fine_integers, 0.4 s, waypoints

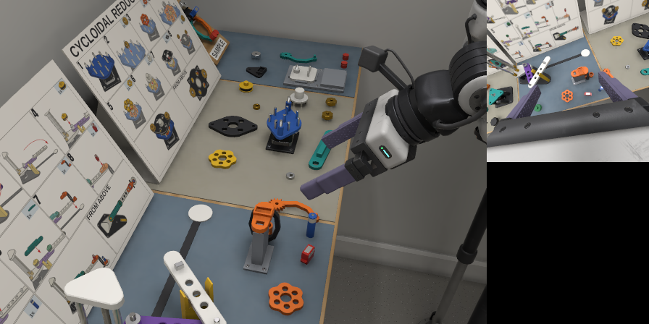R 473 444 241, 71 3 -70, -1 -100 -5, 110. Camera 399 1013 697, 24 -74 -63, -95 -32 2
47301,44443,24085,-28581,506,-11984,11000

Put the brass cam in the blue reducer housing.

47877,43372,23885,-28581,506,-11984,7000
